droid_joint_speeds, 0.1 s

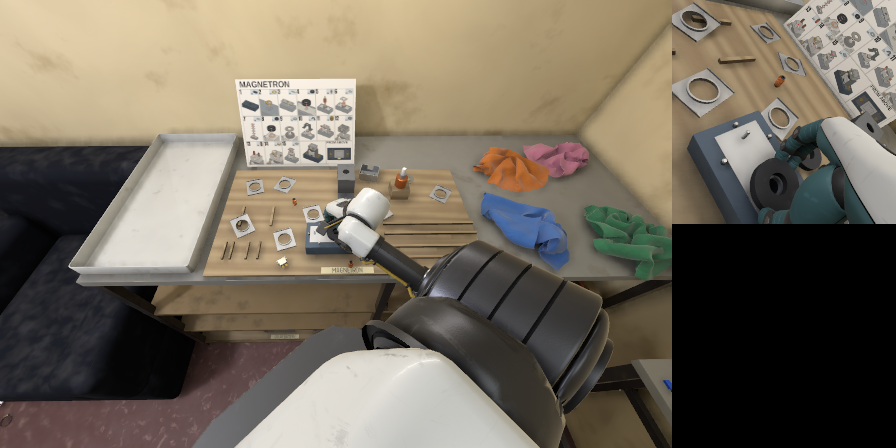R joints -15 30 125 13 -72 30, 373 -335 70, 1 2 -100, 98 -20 1, 47, tips 16 14 124, 24 77 126, 6 76 125, -10 43 55, -22 42 51. Torso joints 442. Base. Head -41 53. Camera 46 -53 677, 45 -39 -80, -65 -76 0

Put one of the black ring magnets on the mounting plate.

[0.00, 0.01, 0.00, 0.01, 0.01, 0.01, 0.66, -0.014, -0.140, 0.030, 0.011, 0.073, 0.013, 0.001, 0.070, 0.021, 0.000, 0.000, 0.000, 0.000, 0.000, 0.000, 0.000, 0.000, 0.000, 0.00, 0.00, 0.00]
